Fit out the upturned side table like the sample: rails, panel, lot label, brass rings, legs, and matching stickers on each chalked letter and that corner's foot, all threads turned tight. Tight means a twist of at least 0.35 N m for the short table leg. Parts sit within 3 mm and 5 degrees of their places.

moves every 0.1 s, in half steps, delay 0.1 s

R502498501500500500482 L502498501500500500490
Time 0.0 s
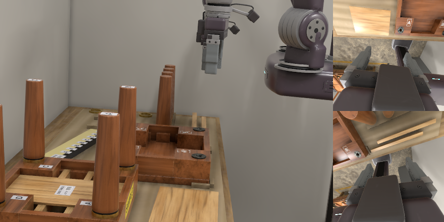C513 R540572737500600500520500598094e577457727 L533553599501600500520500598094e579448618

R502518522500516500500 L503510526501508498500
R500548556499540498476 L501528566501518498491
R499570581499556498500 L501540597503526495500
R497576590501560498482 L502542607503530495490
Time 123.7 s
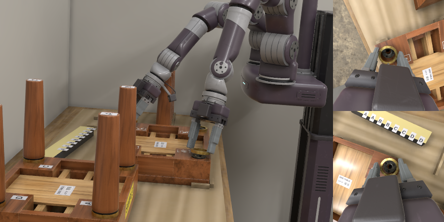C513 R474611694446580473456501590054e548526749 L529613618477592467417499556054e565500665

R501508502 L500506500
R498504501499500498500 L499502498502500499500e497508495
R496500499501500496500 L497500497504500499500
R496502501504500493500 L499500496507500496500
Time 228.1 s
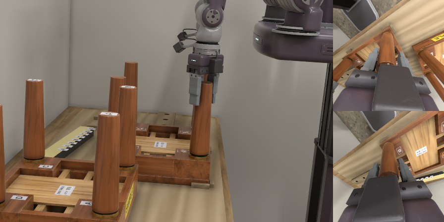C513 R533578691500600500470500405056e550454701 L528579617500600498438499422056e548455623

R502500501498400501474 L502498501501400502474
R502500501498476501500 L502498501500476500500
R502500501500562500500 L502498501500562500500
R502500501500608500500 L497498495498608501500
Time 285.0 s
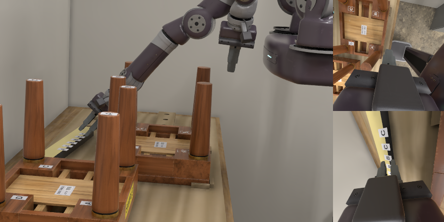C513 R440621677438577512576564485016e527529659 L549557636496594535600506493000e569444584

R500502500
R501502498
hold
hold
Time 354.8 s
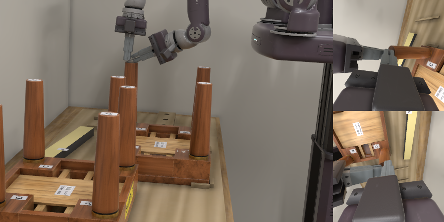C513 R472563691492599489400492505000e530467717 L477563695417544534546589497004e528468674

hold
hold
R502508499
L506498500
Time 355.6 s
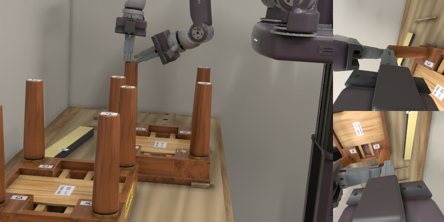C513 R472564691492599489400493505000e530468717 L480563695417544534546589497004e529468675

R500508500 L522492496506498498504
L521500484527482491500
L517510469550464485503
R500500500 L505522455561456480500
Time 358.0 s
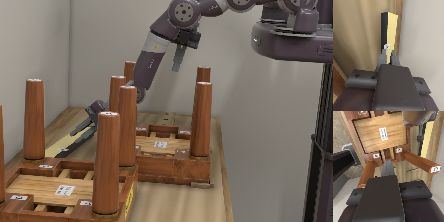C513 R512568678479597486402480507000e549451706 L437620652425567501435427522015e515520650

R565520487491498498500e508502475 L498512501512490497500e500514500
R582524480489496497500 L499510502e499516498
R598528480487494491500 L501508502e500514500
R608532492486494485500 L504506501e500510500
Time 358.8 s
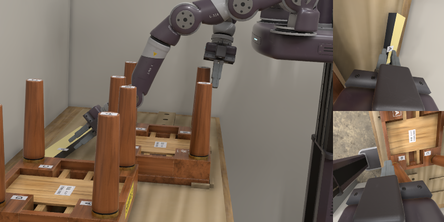C513 R543578674490595470401491505000e553454697 L437624651426568501433427513015e515525650

hold
hold
hold
hold
hold
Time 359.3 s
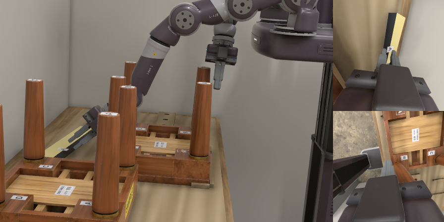C513 R544579675492595469400493505000e552455697 L437624651426568501433427514015e515525649

R499500504 L501496504
hold
hold
hold
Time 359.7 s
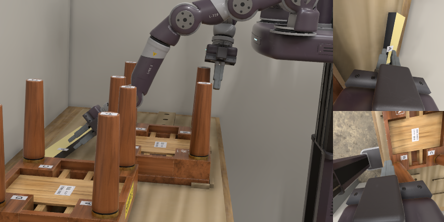C513 R544579675492595469400493505000e552456697 L437624652426568501433427514015e515525650

hold
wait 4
L493508504
L483516507
L481520507
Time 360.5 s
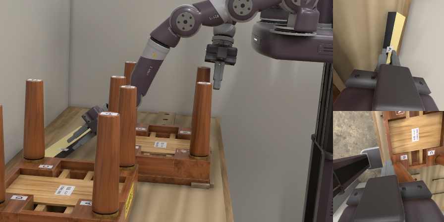C513 R544579675492595469400493505000e552456697 L435625652427568501433427514015e516526650

L483514505500502500500
L491510505
L495504503500500500500
L497498503
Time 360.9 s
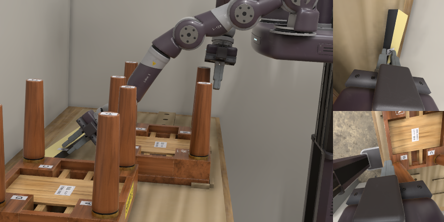C513 R544579675492595469400493505000e552456697 L432629653427568502433427514015e519535650

L497492503
L497482503
L497476503
L497478503
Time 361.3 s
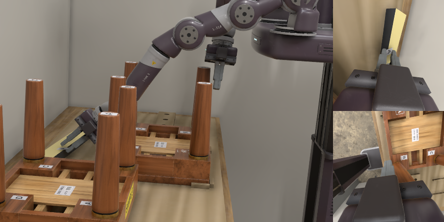C513 R544579675492595469400493505000e552456697 L430627653427568501433427514015e519535650

L499484502
hold
L501494502
hold
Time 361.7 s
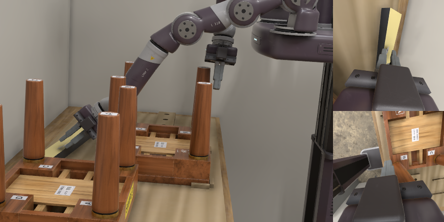C513 R544579675492595469400493505000e552456697 L430624653427568501433427514015e517532650

L502498501500500500485
hold
hold
L502496501
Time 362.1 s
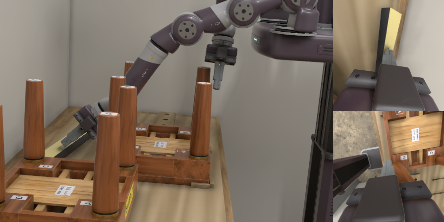C513 R544579675492595469400493505000e552456697 L430625653427568502433427514000e518532650

L502494501
L502490501
L502484501
L502476501
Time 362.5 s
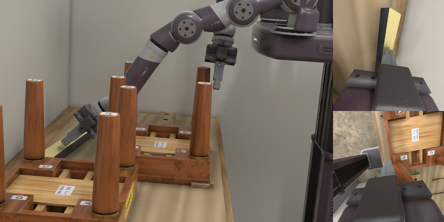C513 R544579675492595469400493505000e552456697 L430623653427568502433427514000e517531650

L522466496501500504500
L556456491501498512500
L586452488503498518500
L600458488504498515500
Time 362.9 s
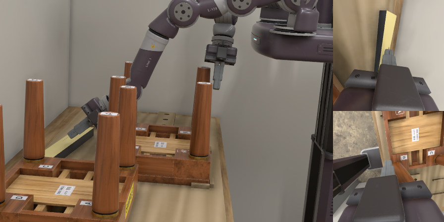C513 R543579675492595469400493505000e552456697 L437616652423564502437424513000e514520650

L601466490506496513500
L601474492505496511500
L604480493505496509500
L607486496504496507500
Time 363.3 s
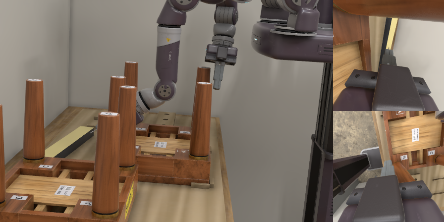C513 R544579675492595469400493505000e552456697 L458610650418557502443418509000e513509648

L607490496504496507500
L609492496505494505500
L608494494505494503500
L608498492505494503500
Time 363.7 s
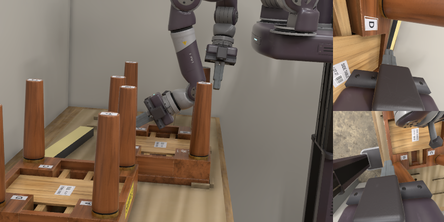C513 R544579675492595469400493505000e552456697 L480608649416554501446416504000e515509648

L608502486503496503500
L606504480503496503500
R484498488499502504500 L604504472502494501500
R448496462499502513500 L602506464502494501500
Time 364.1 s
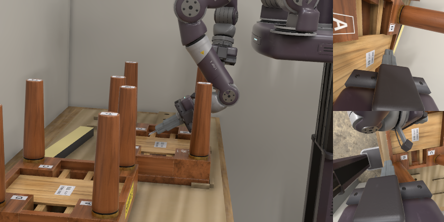C513 R543579675492595469400493505000e552456697 L501609645415553500447415500000e517516644

R428500439502500516500 L597510453499494504500
R430508423508500514500 L589514439494494508500
R440512415511500510500 L567514441493494512500
R449512410512500505500 L538512457491496515500
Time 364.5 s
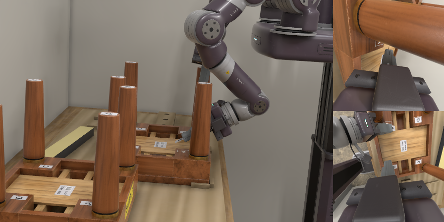C513 R529580662483595472401484505000e552459693 L520611634414550495450413499000e527529622

R457514416509500504500 L513510478491498513500
R467518432502502499500 L501506496
R474520443499502496500 L495504503
R476532442496500493500 L493504504
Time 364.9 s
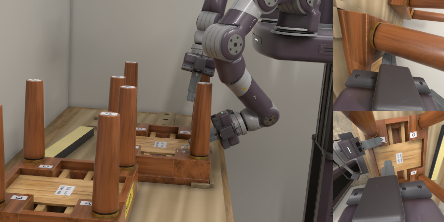C513 R522584645481596478402482505000e553467685 L523613630410544492456410503000e539536608

R481554435494500491500 L494504502
R484574432491502490500 L496502501
R488586439489500490500
R492582453490500492500 L501500502
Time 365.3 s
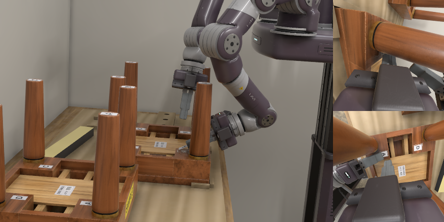C513 R517597632488596475401489506000e550483680 L521614630410544492456410502000e538536610

R496562468490498494500
R499542482 L501498504
R500522492
R502512499
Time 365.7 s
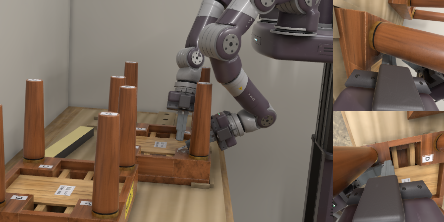C513 R516609626492595470400493505000e548500678 L521614630410544492456410502000e537536610

R502506501
R502504501498500501500
R502502501
hold
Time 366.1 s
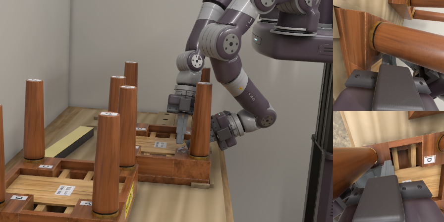C513 R516610625492595469400493505000e548502678 L521614630410544492456410502000e537536610

hold
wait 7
R501506504500502500500 L501500504499500498500
R500512506 L499504504
R500514506 L499504504
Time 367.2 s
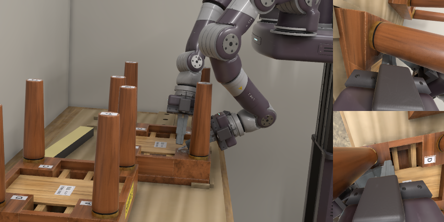C513 R516611625492595469400493506000e548503678 L521614630411544492455411502000e537536611

R501510504 L501504504
R503510503
R503510503 L502498501500498500510
R502508501 L502498501500498500507
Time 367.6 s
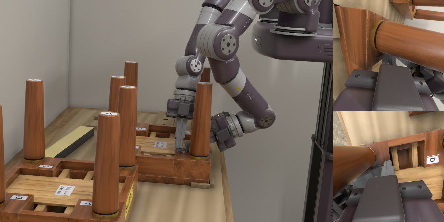C513 R515614626492595469400493506000e547506678 L521615630411545492455411503000e536536612

hold
hold
hold
hold
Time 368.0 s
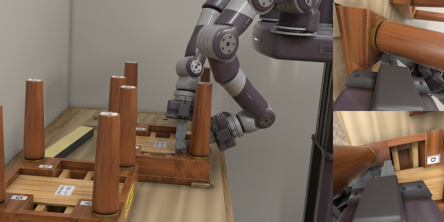C513 R516614626492595469400493506000e547507679 L521615631411544492455411502003e536537613

hold
L506498500
R502506501 L510498499
L516498500
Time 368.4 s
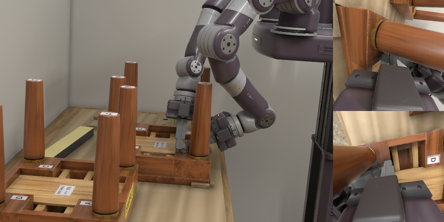C513 R515615626492595469400494506000e547507679 L521615630411545492455411502004e536537612

R502508501 L523496500
R503510503 L527494501
R502506501 L529488501499502498513
R501506502 L543476507500508494500
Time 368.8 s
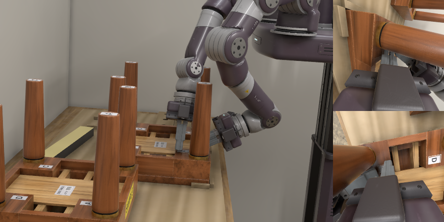C513 R516615626492595469400493506000e547507679 L526615630411545492455411502004e541538607

L559464513499514490500
R502504501 L567454509500514492515
R502498501 L561446488499508496500
R502492501 L556444469498502499514
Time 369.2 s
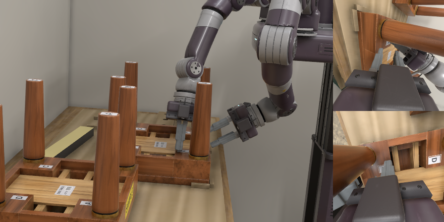C513 R516615626492595470400494506000e547508679 L538607631413550498450414506032e569533586

R501482502 L545442444498498499500
R500468506499500502530 L531442423498496501504
R498440515 L507446409499494502500
R498412525502500499540 L483450405501494504500
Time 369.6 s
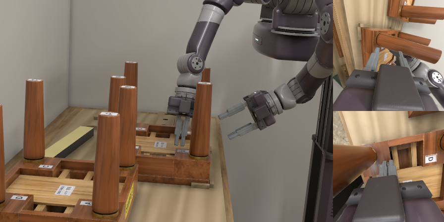C513 R516611626491595469400492506021e547504679 L546595618414551495449414507050e603518576

R500396531502500499520 L459448409502496506500
R503396536 L443446418502496506500
R504394540 L430444432500498506500
R505396542 L424442441500498508500
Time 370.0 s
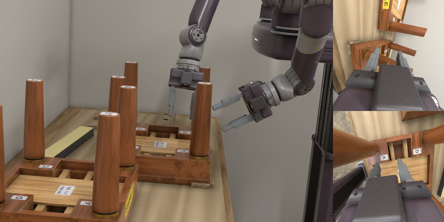C513 R516590632491595470401492506050e548483682 L537585599413549493451413504050e588498572

R505416536499500498500 L436452455
R505440526 L455466464501498504500
R504468515 L478482479501498504500
L492492492
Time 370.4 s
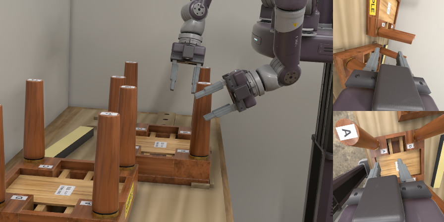C513 R516574638491595469400493506050e550466688 L525577590411546492454411503050e572485575

hold
R502498501
hold
hold
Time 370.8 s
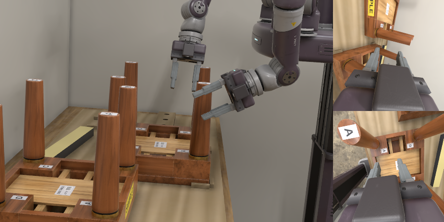C513 R516574638491595469400493506050e550465689 L524577589411545492455411503050e571484576

L503498503
R503498503 L503500503
hold
hold
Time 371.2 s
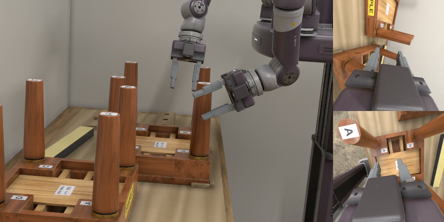C513 R516574639491595469400493506050e550465689 L524577590411545492455411503050e571485576

hold
hold
hold
hold
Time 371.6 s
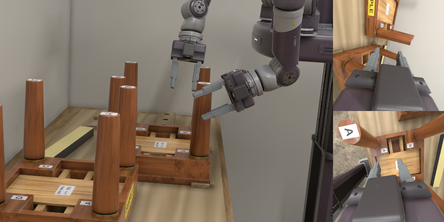C513 R516574639491595469400493506050e550465689 L524577590411545492455411503050e571485576

hold
hold
hold
